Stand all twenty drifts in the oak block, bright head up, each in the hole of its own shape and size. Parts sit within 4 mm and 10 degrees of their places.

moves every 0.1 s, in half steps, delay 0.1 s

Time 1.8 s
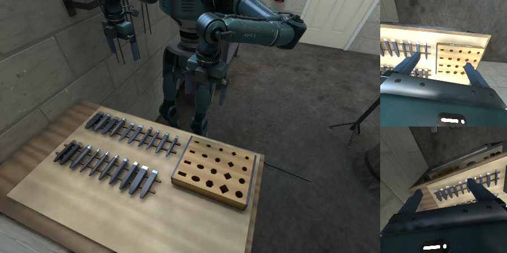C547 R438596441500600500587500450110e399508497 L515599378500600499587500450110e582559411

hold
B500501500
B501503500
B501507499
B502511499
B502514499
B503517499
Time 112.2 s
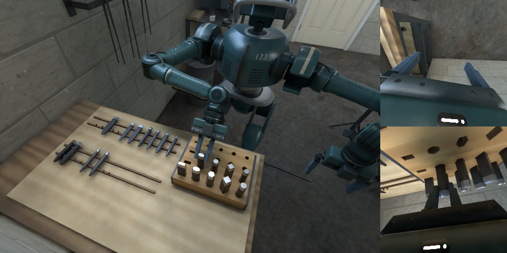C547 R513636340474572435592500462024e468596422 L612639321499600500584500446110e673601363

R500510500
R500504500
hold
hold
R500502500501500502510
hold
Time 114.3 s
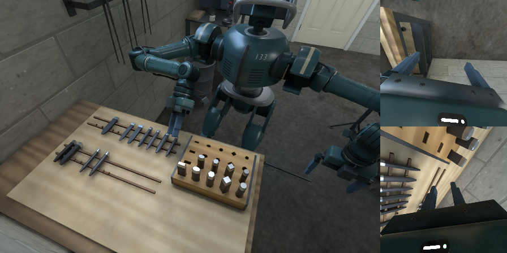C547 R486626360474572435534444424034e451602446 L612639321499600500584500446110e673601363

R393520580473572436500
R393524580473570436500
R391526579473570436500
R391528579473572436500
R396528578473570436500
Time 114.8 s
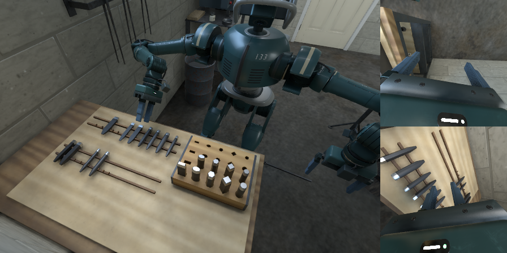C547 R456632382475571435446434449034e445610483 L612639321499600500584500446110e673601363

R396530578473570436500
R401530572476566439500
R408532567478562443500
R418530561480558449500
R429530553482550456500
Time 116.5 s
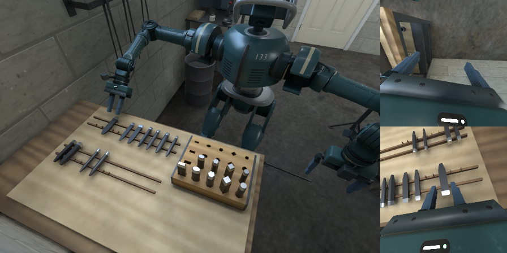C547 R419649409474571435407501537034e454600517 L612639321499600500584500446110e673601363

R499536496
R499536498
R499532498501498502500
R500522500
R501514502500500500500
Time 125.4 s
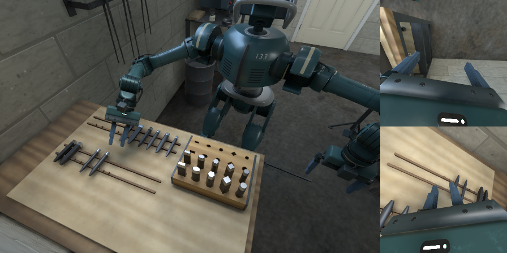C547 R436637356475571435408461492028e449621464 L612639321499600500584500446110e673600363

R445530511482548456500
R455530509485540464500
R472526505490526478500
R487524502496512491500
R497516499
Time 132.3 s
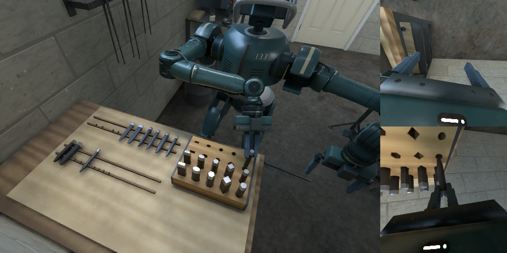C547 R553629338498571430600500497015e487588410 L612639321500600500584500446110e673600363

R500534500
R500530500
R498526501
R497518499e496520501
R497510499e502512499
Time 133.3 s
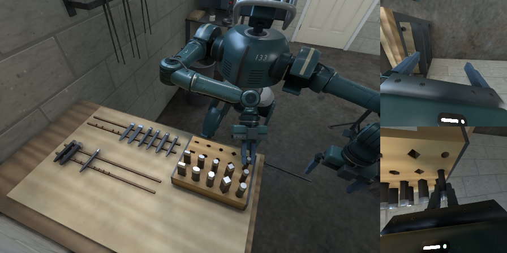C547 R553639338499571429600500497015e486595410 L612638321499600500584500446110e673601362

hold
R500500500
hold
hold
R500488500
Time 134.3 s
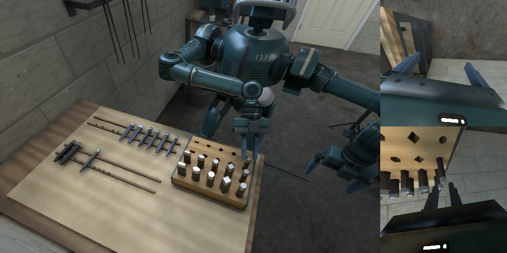C547 R552629338498570429600498496025e486590411 L612639321499600500584500446110e673601362

R430472514494528473500
R413480518492536464500
R398488521491540458500
R385492523490546453500
R374498525491550451500
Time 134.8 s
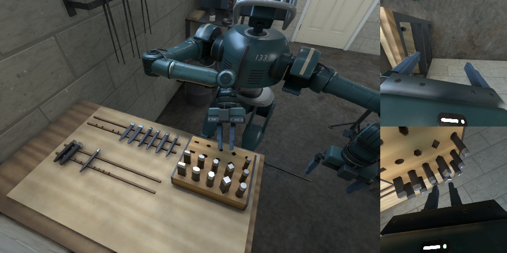C547 R529623342497567426588467467025e470593422 L612639321499600500584500446110e673601363

R370502526488554447500e431554588
R368508527489556445500
R364512527488558443500
R364512527487560441500
R364514527488560440500
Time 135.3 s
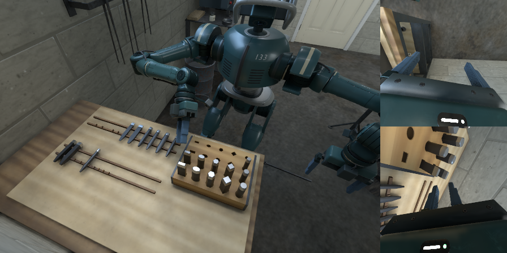C547 R493625350490562422533428439025e452607446 L612639321499600500584500446110e673601363

R367516528488560440500
R363518530487562439500
R365520529487562441500
R367520528487560441500
R367522528487560441500
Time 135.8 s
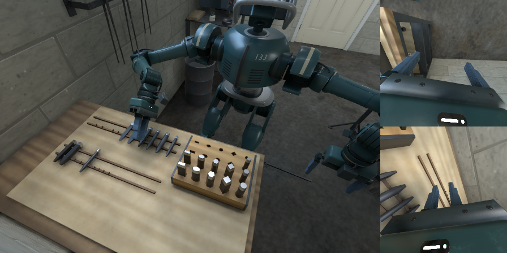C547 R456629357480562424454425451025e446615467 L612639321499600500584500446110e673601363

R363524530488560443500
R368526529489556445500
R372526529488554447500
R375526529490552449500
R383526527490548453500
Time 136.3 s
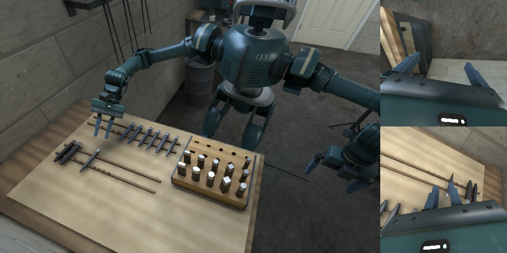C547 R419636365475566429407462498025e446618476 L612639321499600500584500446110e673601363

R396528522492544460500
R408528521492538464500
R426526516493530471500
R445524511495524479500
R470524506498512489500
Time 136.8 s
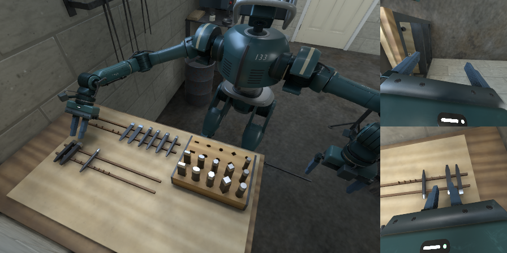C547 R394644370475570434406497533025e447619471 L612639321500600499584500446110e673601363

R489520502501504497500
R498512501
R502504499
hold
hold
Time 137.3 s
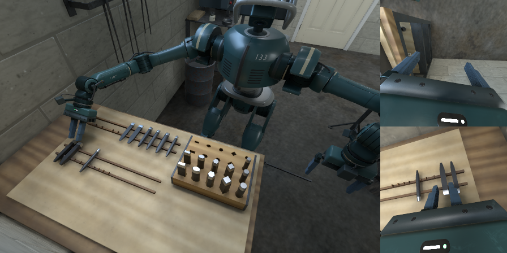C547 R391648371474571435407500537025e447620469 L612639321499600500584500446110e673601363

hold
R498508494
R497520488
R498530489
R498536494
R499536498498500501500
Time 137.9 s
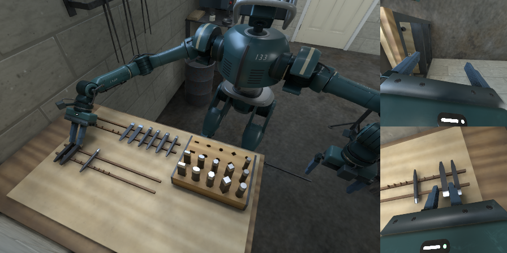C547 R391652369474571435407500537025e448621467 L612639321499600500584500446110e673601363

R500534500
R500522500
R500514500
hold
hold
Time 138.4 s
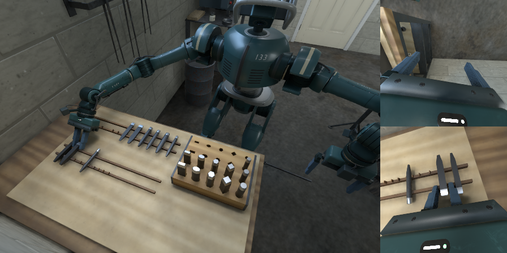C547 R391659369474571434407500537025e449624466 L612639321499600500584500446110e673601363

hold
R500500500500500500475
hold
hold
hold
hold
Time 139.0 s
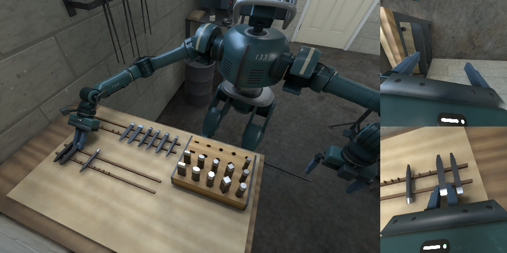C547 R391659369474571434407500537016e449624466 L612639321499600500584500446110e673601363

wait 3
R502492499
R502480499
R500462500
R503450501498498501500
R523442499498490511500
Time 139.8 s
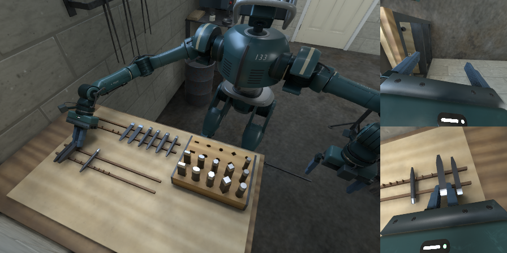C547 R391654369474571434407500537015e448622466 L612639321500600500584500446110e673601363

R550438495500478524500
R576440492500468536500
R593440488499460544500
R608442487498452550500
R618442485499446556500
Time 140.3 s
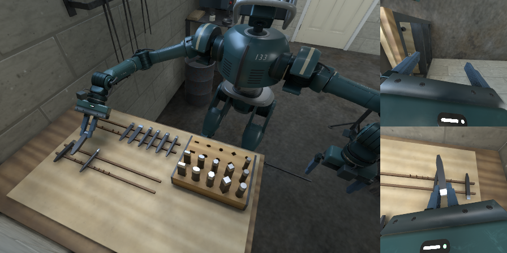C547 R409637367473562427405471511015e446619476 L612639321500600500584500446110e673601363

R627442484501440562500e496480527
R633446482499438566500e497482521
R633450482499436566500e497486507
R636454483500434570500e497486495
R637458482500432570500
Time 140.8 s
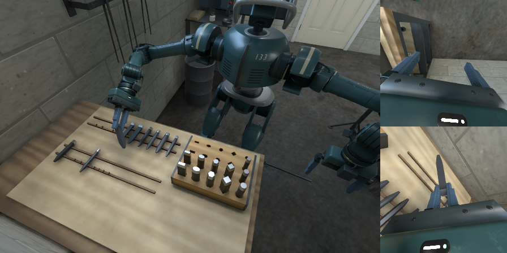C547 R445623363486549414447423465015e446615483 L612639321500600500584500446110e673601363

R641464479499432573500
R640470478498434572500
R641474477498432572500
R642482474499430573500
R638490472501432572500
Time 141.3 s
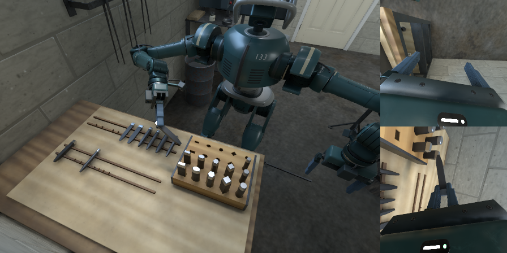C547 R483615358511546412535415460015e445612473 L612639321500600500584500446110e673601363

R637498470500434570500
R633504468498436569500e528458396
R627510467499438566500
R623514467499440566500
R608518470499446559500
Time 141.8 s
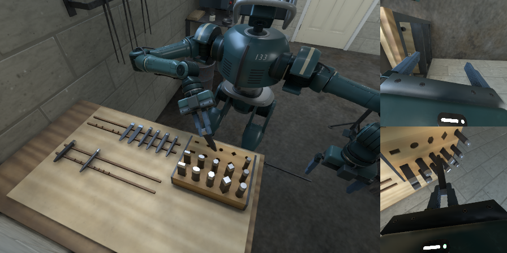C547 R520616349528560425592460502015e452602445 L612639321500600500584500446110e673601363

R595520472499452552500
R575522475499462542500
R558522482500470532500
R532522490500484517500
R509520496
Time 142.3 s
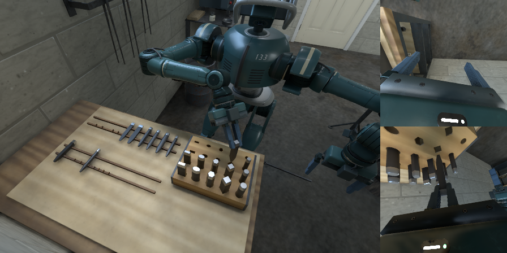C547 R542622343528571435592499538015e466594424 L612639321500600500584500446110e673601363

R498512501
hold
hold
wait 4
R499506498500498500500
R499516498498496501500
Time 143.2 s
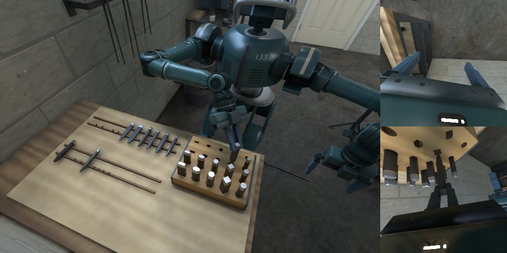C547 R542624343527571435592500539015e467595424 L612639321499600500584500446110e673601363

R500526500
R500530500
R500534500
R500534500
R501532502
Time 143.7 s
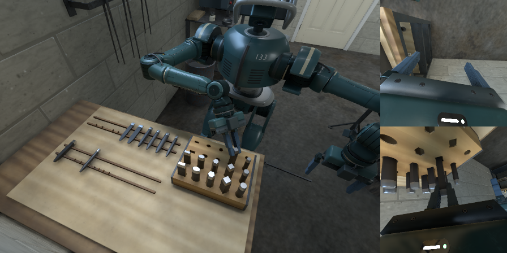C547 R542631342528571435592500540015e467599424 L612639321499600500584500446110e673601363

R500526500
R500516500
R498510501
hold
R500502500
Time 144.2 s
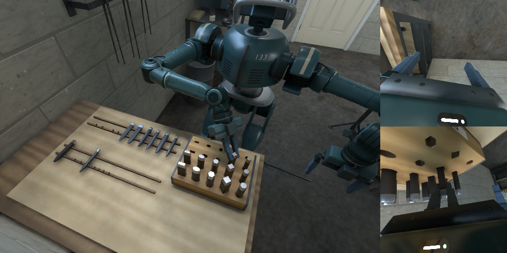C547 R542638342528571435592500540015e467602424 L612639321499600500584500446110e673601363

hold
hold
R500500500501500502513
hold
R500500500500500500500
hold
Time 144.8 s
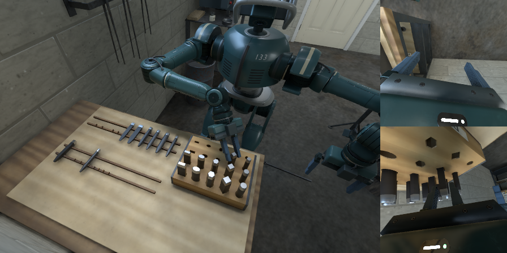C547 R542638342528571435592501540028e467602424 L612639321499600500584500446110e673601363

R500494500
R500484500
R500468500
R500452500
R495448503500508490500
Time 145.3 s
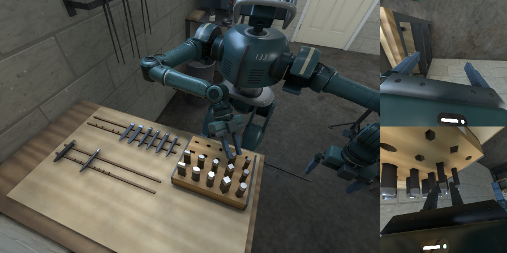C547 R542633342528571435592500540028e467600424 L612639321500600500584500446110e673601363

R483456511500522476500
R466466518500536461500
R455476526500548447500
R445486530501558437500
R439494534500562432500
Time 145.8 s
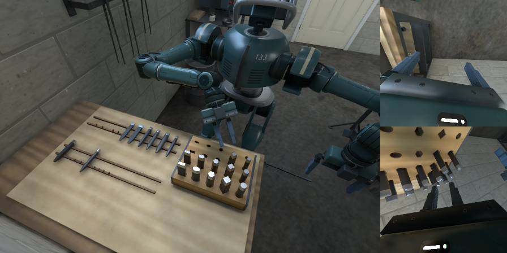C547 R534623347529561427594468510028e460602431 L612639321499600500584500446110e673601363

R429500538501566427500
R423504543501568427500
R419510545501568427500
R414516548500568425500
R411520551500568425500
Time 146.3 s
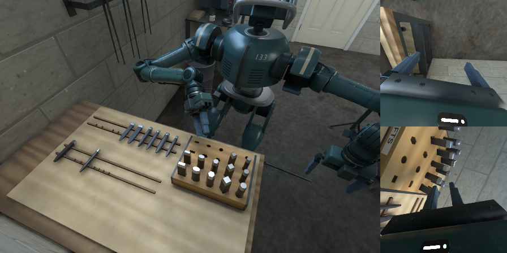C547 R513624359514547413542417463028e452620451 L612639321499600500584500446110e673601363

R409522552501568427500
R408526553502570424500
R412528552501568427500
R412530552501568427500
R415532553501568427500
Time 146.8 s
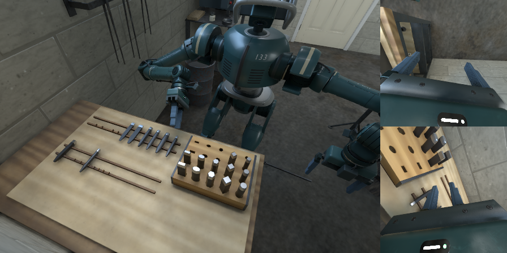C547 R488630373488547413454419463028e451632474 L612639321499600500584500446110e673601363

R419534552500570425500
R426534548500570425500
R433534543500566430500
R440534540501560434500
R453534534501552444500
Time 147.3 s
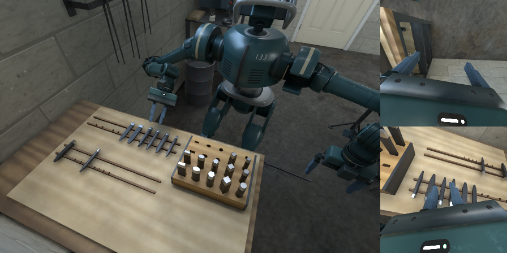C547 R468639386474562426405472510028e453636488 L612639321499600500584500446110e673601363

R465532526501544456500
R475528517501528470500
R488524508500512486500
R498518501
hold
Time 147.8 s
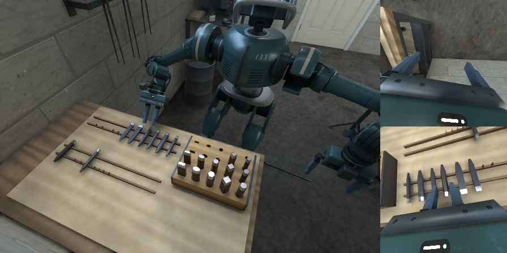C547 R461647392475571434407501537028e456638494 L612639321499600500584500446110e673601363

hold
hold
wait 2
R497510495
R494520492
R494530492
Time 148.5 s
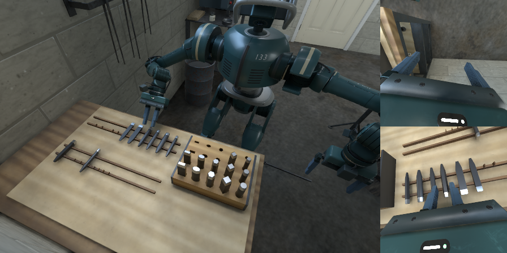C547 R460649391474571434407501537028e456638494 L612639321499600500584500446110e673601363

R497534495
R499534498
R500530500
R500522500
R500512500
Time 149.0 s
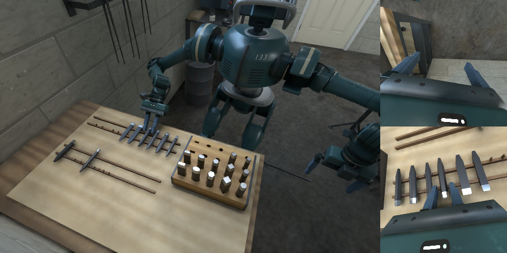C547 R460658390475571434407501537028e458641496 L612639321499600500584500446110e673601363

R500506500
hold
hold
hold
R500500500501502502472
hold
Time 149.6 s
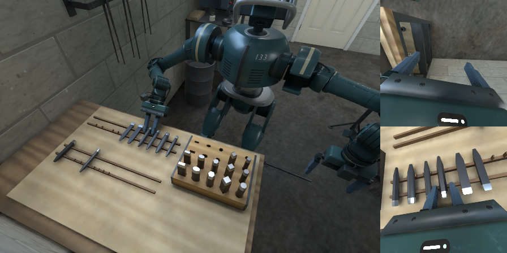C547 R460659390474571434407501537028e459642496 L612639321499600500584500446110e673601363

R500500500500500500500
hold
hold
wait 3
R500490500
R500480500
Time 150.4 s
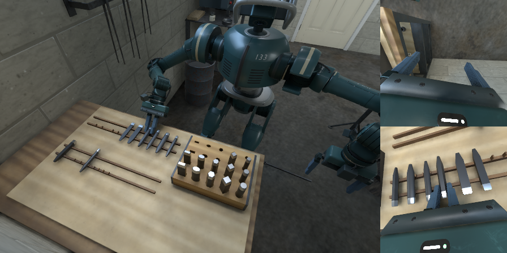C547 R460659390474571435407500538017e459642496 L612639321499600500584500446110e673601363

R500464500
R504450499499498503500
R514448493503486512500
R526450482510472525500
R542454474516460538500
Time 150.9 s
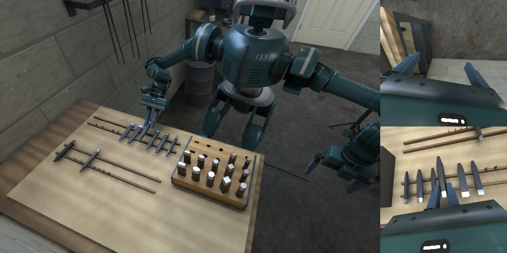C547 R462648389474571434405494531017e456639492 L612639321500600500584500446110e673601363

R552456467519450545500
R560458464520442551500
R567460459522438557500
R573462455524432564500
R577464453526430562500
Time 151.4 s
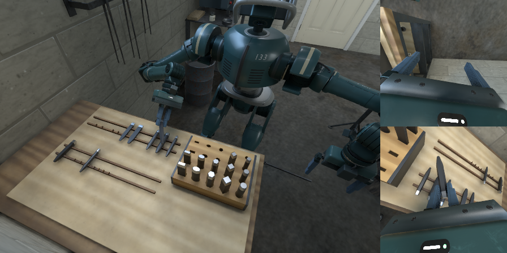C547 R478636379474571435418448476017e452633471 L612639321500600499584500446110e673601363

R582466449527430564500
R583468448525430565500
R583468448525430565500e518416406
R583470448527428564500e524412414
R580474450527428564500
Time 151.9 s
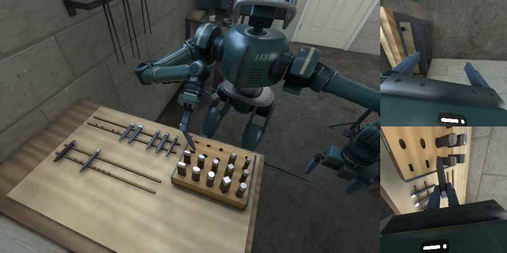C547 R500628365473571435494431428017e455618442 L612638321500600499584500446110e673601363

R578478452527430564500
R573480455524432561500
R570482457523434559500
R563486462521440556500
R557492466519446550500
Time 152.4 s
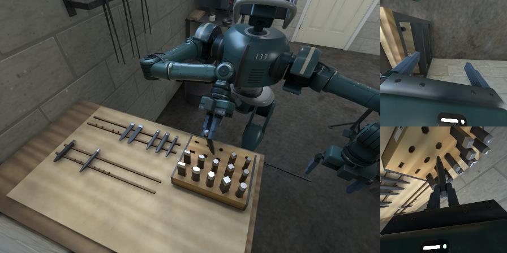C547 R521623353473571435572470438017e467598423 L612639321500600499584500446110e673600363

R545498474517456539500
R533504480513466530500
R518512488507480517500
R505518497
R498512501
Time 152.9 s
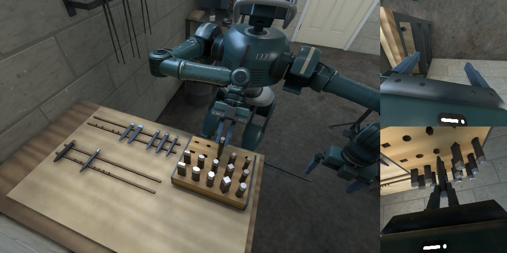C547 R530624347474571435593500462017e477590416 L612639321500600500584500446110e673600363

R499504503500500500500
hold
hold
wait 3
R499506498
R499516498
